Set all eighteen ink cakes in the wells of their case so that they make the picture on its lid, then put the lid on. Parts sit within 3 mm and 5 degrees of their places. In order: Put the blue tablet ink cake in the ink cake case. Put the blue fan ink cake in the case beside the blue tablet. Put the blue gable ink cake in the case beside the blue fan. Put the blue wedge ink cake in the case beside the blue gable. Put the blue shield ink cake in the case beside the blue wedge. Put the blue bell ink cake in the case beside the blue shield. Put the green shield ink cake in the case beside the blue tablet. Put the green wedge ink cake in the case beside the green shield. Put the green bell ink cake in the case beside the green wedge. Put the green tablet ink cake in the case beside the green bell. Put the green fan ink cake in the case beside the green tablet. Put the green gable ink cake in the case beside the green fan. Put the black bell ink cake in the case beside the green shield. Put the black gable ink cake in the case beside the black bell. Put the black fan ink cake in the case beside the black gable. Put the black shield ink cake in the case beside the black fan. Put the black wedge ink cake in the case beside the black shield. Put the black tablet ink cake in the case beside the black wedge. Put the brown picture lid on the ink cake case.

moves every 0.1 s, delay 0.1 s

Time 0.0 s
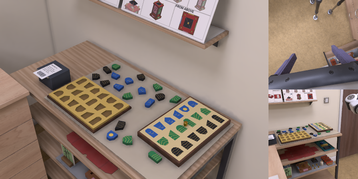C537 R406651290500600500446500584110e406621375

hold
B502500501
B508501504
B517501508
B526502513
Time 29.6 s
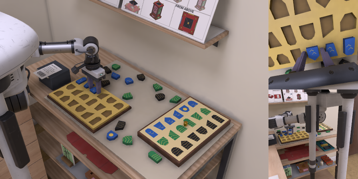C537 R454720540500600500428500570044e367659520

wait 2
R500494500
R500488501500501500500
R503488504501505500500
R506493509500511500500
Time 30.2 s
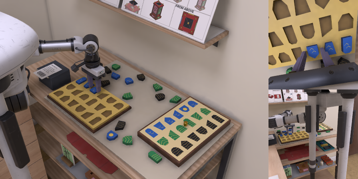C537 R454717541500600500429500570044e367658520

R512497519500522500500
R517498528500533500500e521494509
R522499535500542500500e528490511
R525500540501548500500
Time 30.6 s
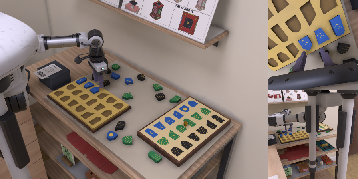C537 R460716549500600500458500591044e372656523

R527501542501551500500
R527503542501551500500
R524504538501546500500e538498507
R520505533501540500500e532498504
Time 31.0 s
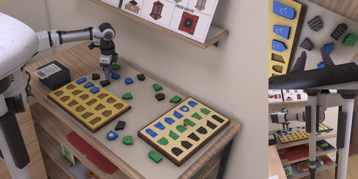C537 R470716566500600500527500596044e387655527

R514505524501529499500e524498503
R509505515500518499500e515501501
R504503508501508500500e507503500
R502501503501503500500e503503500
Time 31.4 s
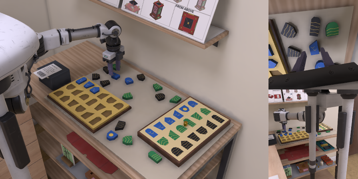C537 R475718575500600500560500580044e398654528

Re500501500
hold
R499501500
R499507499500499500500
R499513499
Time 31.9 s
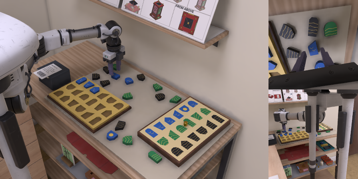C537 R475718576500600501561499579044e399655528

R500515500
R500512500
R500507499
hold
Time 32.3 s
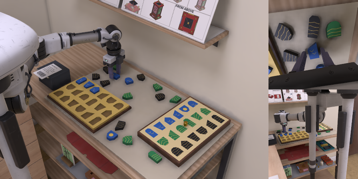C537 R475724575500600500560500580044e399658528

hold
hold
R500500501500500500479
hold
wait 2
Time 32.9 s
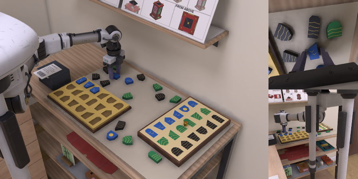C537 R475724576500600500560499580044e399658528

hold
hold
R500496500
R500488500500500500493
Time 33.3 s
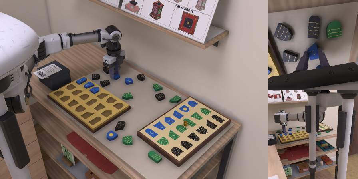C537 R475724575500600500560499580029e399658528

R499484498500502500504e497489501
R498486493500507500500
R496490485500515500500
R494492477500526500500
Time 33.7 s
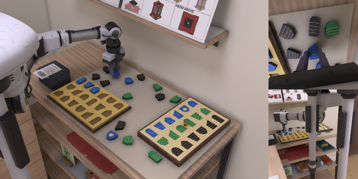C537 R475719574500600501564499577029e398655528

R491492468500535500500e477494498
R489492461499542500500e475493497
R488492458499546501500e475494496
R488493457499548500500e478495496
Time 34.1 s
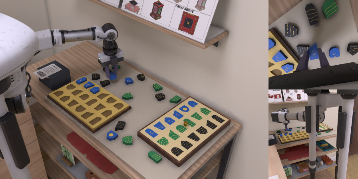C537 R472716562500600501591499541029e388653527

R488495457499548500500
R488498457499547500500
R489500459500545501500e482500495
R490502463500541501500e486498496
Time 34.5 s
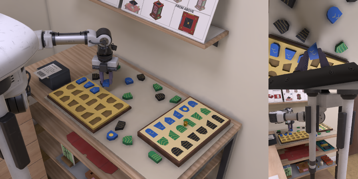C537 R467713545500600500597500475029e379652525

R492503471499532500500e491497497
R494506481499521500500
R497505490499511500500
hold
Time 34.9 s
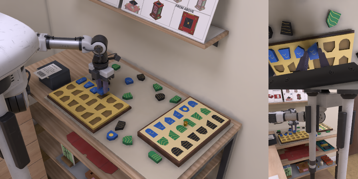C537 R464715532500600500575500434029e374651524

R500501499500501500500
hold
hold
R500501500
R500503500
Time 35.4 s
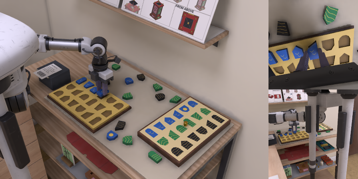C537 R464716531500600500572500431029e374652524

R500505500
R500506500
R500506500
R500506500
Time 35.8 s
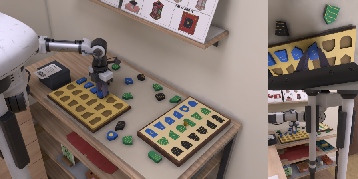C537 R464718531500600500572500431029e374653524

R500505500
R500505500
R500504500
R500503500
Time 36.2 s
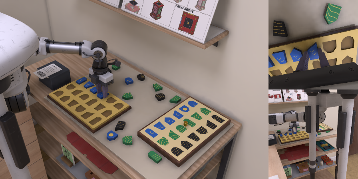C537 R464720531500600500572500431029e374654524

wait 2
R500501500500501500517
hold
R500501500500500500500
hold
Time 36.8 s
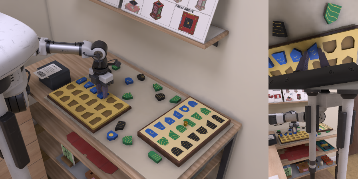C537 R464720531500600500571500430029e374654524

R500500500
hold
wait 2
R500493500
R500487499
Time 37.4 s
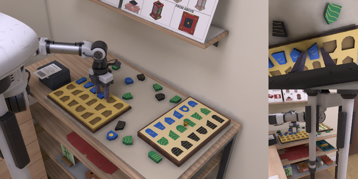C537 R464720531500600500572500430046e374655524

R501488494
R503493487
R506497475500499500500
R509498463500498500500e509499503
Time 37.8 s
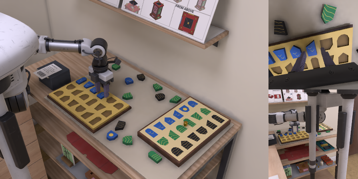C537 R464716529500600500572500430046e374653524

R511499452500498500500e515499504
R512499447500498500500e520499506
R513500443
R513502443499498500500
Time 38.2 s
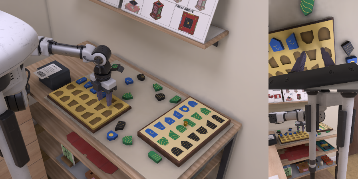C537 R469715511500600500574500432046e380652525

R514501443499498500500
R513504444500498500500
R512504449500498500500
R510504456
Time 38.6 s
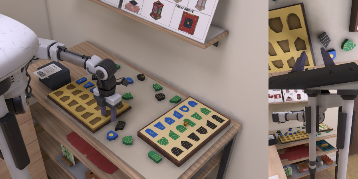C537 R474716487500600500575500434046e394655528

R507503468499499500500
R504503481
R502502492
R501501497
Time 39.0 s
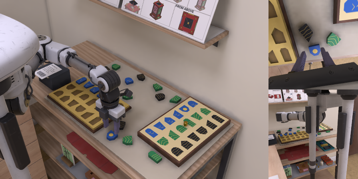C537 R478718474500600500577500436046e406657528

hold
hold
R500508500500499500500e501501499
R501514500e502502499
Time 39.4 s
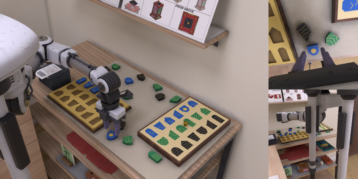C537 R478718473500600500577500436046e407658528

R500516500500499501500e502505499
R500512500
R500507500
hold
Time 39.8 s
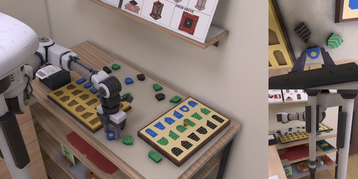C537 R478724473499600500577501437046e408660528

hold
hold
R500499501500500500485
hold
R500500500
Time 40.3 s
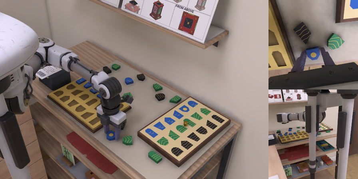C537 R478724473499600500577501437046e408660528

hold
hold
hold
R500496500
R500489500500500500493
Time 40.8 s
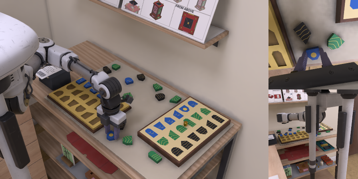C537 R478724473499600500577501437037e408660528

R500482504500500500504
R499480510
R499483521500501500500
R498490534500502500500
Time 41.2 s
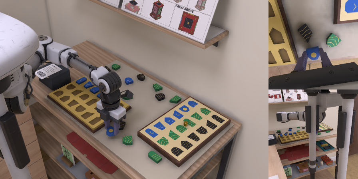C537 R478718475499600500577500437037e406657528

R497496546500502500500
R497498555500502500500
R497499560501503500500e470492498
R496499562501503500500e475493497
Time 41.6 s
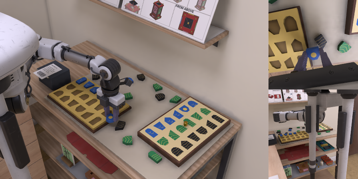C537 R477715492499600500576500435037e395655528

R496500559501503499500e478494497
R497500553500502499500
R498501541500502500500
R499502527
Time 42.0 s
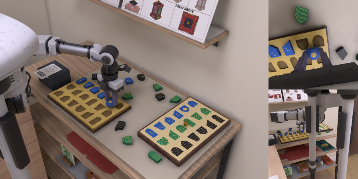C537 R475715516500600500573500432037e386653527

R499503515501501500500
hold
hold
hold
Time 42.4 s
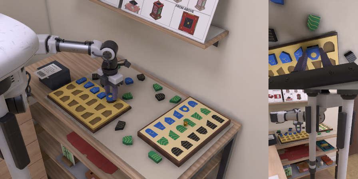C537 R474716524500600500572500430037e385653527

hold
hold
R500502500
R501504500
R501505500
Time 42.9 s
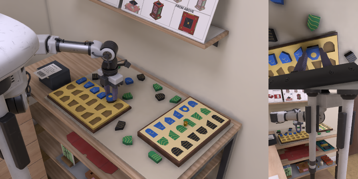C537 R474716524500600500572500430037e385653527

R500505500
R500506500
R500506500
R500506500
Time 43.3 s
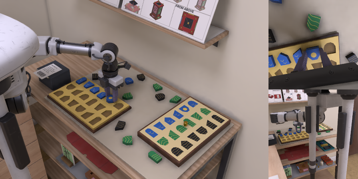C537 R475719524500600500572500430037e385654527

R500505500
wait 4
R500501500500500500515
R500501500500500500513
hold
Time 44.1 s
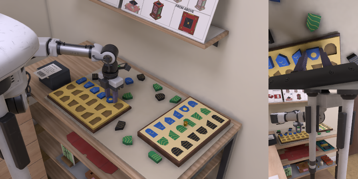C537 R474720524500600500572501430037e385655527

hold
hold
hold
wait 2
R500492500
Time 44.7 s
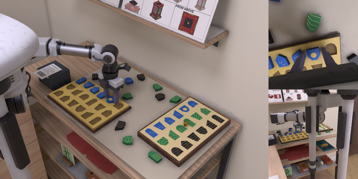C537 R474720524500600500572501430050e385655527

R501486501500499500500
R502487505500496500500
R505493511500491500500
R510497522500481500500e511496502
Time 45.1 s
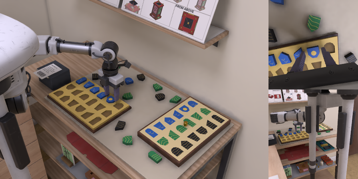C537 R475716524500600500573500432050e385654527

R516498532500472500500e517496503
R520500541500465500500
R522502546500460499500
R523503549500458500500
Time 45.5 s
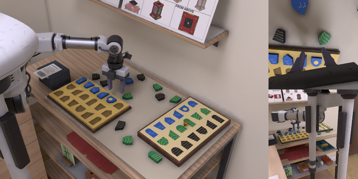C537 R481715537500600500593500462050e391653528

R523503549501458500500e533500502
R521503544501462500500e532498501
R518503538501467499500
R513504527501476499500
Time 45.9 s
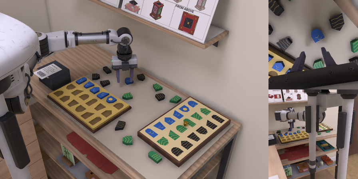C537 R489716556500600500598500519050e404654529

R509504517501485500500
R504503508501493500500
hold
hold
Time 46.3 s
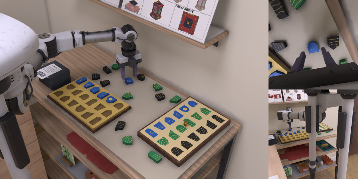C537 R493718564500600500590500543050e411655528

R500500500
R500501500
R500507501
R500514500
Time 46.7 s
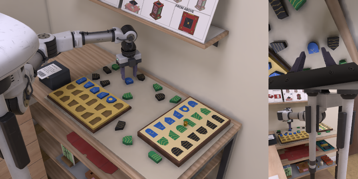C537 R493718564500600501590499543050e411655528

R500515500
R500512500499500500500
R500507500
hold
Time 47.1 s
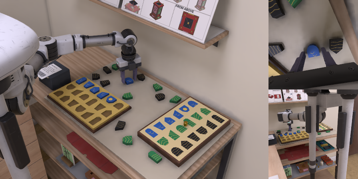C537 R493724565500600500590500543050e411658528

hold
hold
hold
R500500500500500500479
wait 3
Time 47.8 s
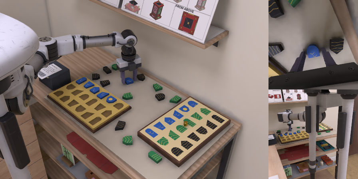C537 R493724564500600500590500543045e411659528

hold
hold
R500499500500500500493
R500492500500500500504
R500485499500501500500
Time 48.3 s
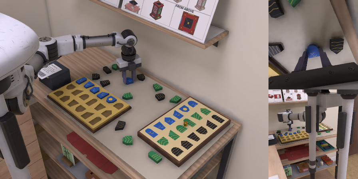C537 R493724564500600500590500543035e411659528

R499485494500504500500e495489501
R497490486500509500500
R493491473500519500500
R490489460500528500500
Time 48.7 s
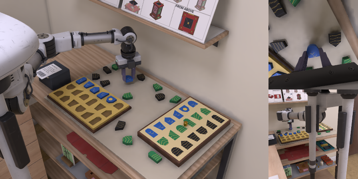C537 R492718561500600500594500535035e409655528

R488487448500535500500e477493501
R487488441500540501500e477492500
R486493438499542501500e479495499
R486498438499542501500e484499499
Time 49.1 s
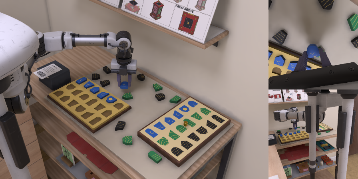C537 R488714539500600501599500484035e399653528

R487501443499539500500e489500499
R489503451499534500500e494501499
R492504465499524500500e497500500
R495506478499515500500
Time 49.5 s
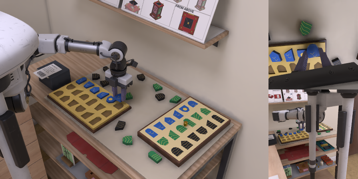C537 R483714517500600501578500437035e394653528

R498505489499507500500
R500500497
hold
hold
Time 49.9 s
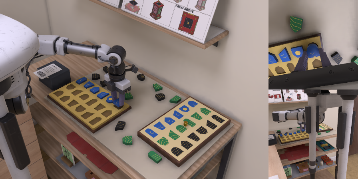C537 R482715513500600500572500430035e394653528

R500501500
R500502500
R500504500
R500506500
R500506500
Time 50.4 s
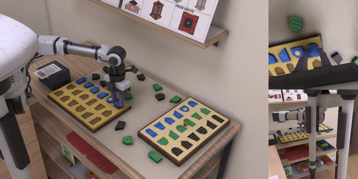C537 R482716513500600500572500431035e394654528

R500506500
R500506500
R500506500
R500505500
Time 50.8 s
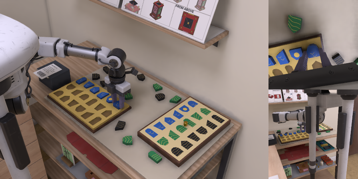C537 R482719513500600500572500431035e394655528

R500503500
hold
hold
R500501500500500500515
R500501500500500500506
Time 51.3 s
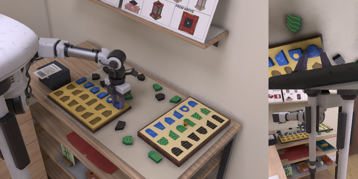C537 R482720513500600500572500431035e394656528

hold
hold
R499496501
R500489500
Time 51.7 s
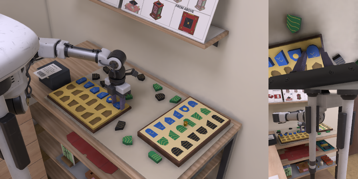C537 R482720513500600500572500431041e394656528

R500487500
R500492500
hold
hold
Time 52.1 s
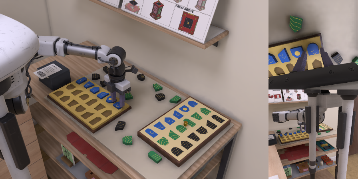C537 R482716513500600500572500431041e394654528

hold
R501498494500497500511
R503497487500493500500
R506497474501487500500
R509499463500481500500
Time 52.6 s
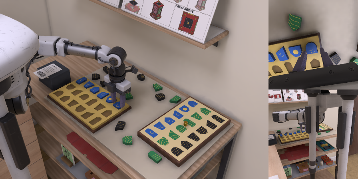C537 R483716511500600500575500434045e395654528

R511500452500476500500e526502501
R512502445500473500500e533503500
R512503442500471500500e539505498
R512504443500471500500
